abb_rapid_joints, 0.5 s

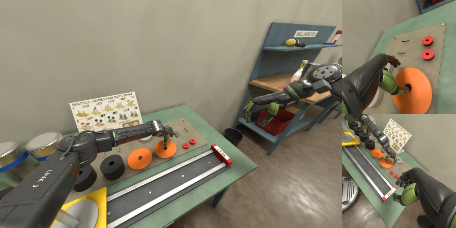R joints 114 67 -100 79 129 -80 -33, 479 -343 330, -18 16 -97, 64 77 1, 28, tips 15 25 124, 21 68 125, 4 69 125, -12 69 121, -28 71 109. L joints 78 17 -97 69 54 -46 48, 627 17 60, 3 -1 -100, -93 35 -3, 73, tips 15 -3 124, 23 -91 126, 7 -91 126, -10 -41 66, -22 -39 59. Torso joints 400. Base. Head 0 34. Camera 112 -2 621, 82 0 -57, 0 -100 0
T_ROB_R: MoveAbsJ [114.0,66.7,-100.2,79.0,129.0,-80.0,-32.7], vmax, fine, tool0;
T_ROB_R: g_MoveTo 28.4;
T_ROB_R: Set_thumb [14.9,24.9,124.1];
T_ROB_R: Set_index [21.4,67.9,125.3];
T_ROB_R: Set_middle [4.1,68.7,125.5];
T_ROB_R: Set_ring [-12.3,68.5,121.4];
T_ROB_R: Set_little [-27.6,71.0,109.3];
T_ROB_L: MoveAbsJ [78.0,16.5,-96.9,69.0,53.8,-46.0,48.1], vmax, fine, tool0;
T_ROB_L: g_MoveTo 72.6;
T_ROB_L: Set_thumb [14.9,-3.2,124.3];
T_ROB_L: Set_index [23.1,-91.0,125.6];
T_ROB_L: Set_middle [6.8,-90.6,125.5];
T_ROB_L: Set_ring [-9.8,-40.5,65.7];
T_ROB_L: Set_little [-21.6,-39.0,59.4];
Set_torso [399.5];
Set_base [0.0,0.0,0.0];
Set_head [0.1,34.4];

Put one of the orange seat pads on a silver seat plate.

T_ROB_R: g_MoveTo 28.9;
T_ROB_R: Set_index [21.5,68.1,125.4];
T_ROB_R: Set_ring [-12.9,68.9,121.9];
T_ROB_R: Set_little [-27.9,71.3,109.4];
T_ROB_L: MoveAbsJ [77.1,16.3,-97.0,68.4,52.9,-45.3,48.4], vmax, fine, tool0;
T_ROB_L: g_MoveTo 72.7;
T_ROB_L: Set_thumb [15.0,-2.6,124.3];
T_ROB_L: Set_index [23.2,-90.8,125.7];
T_ROB_L: Set_middle [6.8,-91.2,125.6];
T_ROB_L: Set_ring [-9.8,-40.5,65.1];
T_ROB_L: Set_little [-21.5,-39.2,59.1];
Set_base [-0.1,0.1,0.0];
Set_head [0.2,34.4];
